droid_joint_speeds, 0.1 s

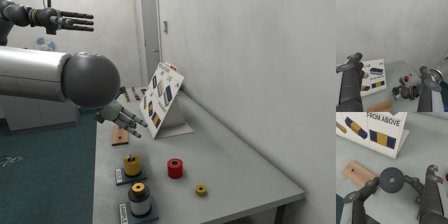R joints 76 52 -86 126 -73 -49 -115, 551 -207 119, 63 0 -77, -1 -100 0, 51, tips 0 -36 145, 23 85 142, 0 33 147, -23 88 140. L joints 88 48 -62 134 -39 -25 -155, 516 -41 491, 59 -79 -15, -80 -60 3, 126, tips 0 76 145, 23 -74 147, 0 -74 147, -23 -74 147. Torso joints 728. Base. Camera 131 -853 476, 65 65 -39, 69 -72 -5

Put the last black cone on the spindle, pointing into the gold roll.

[-0.06, 0.58, 0.05, 0.26, -0.03, 0.01, 0.12, 0.71, 0.000, 0.000, 0.000, 0.000, 0.000, 0.000, 0.000, 0.000, 0.000, 0.000, 0.000, 0.000, 0.00, 0.00, 0.00, 0.00, 0.00, 0.00, 0.00, 0.00, 0.000, 0.000, 0.000, 0.000, 0.000, 0.000, 0.000, 0.000, 0.000, 0.000, 0.000, 0.000, 0.000, 0.000, 0.000, 0.00]
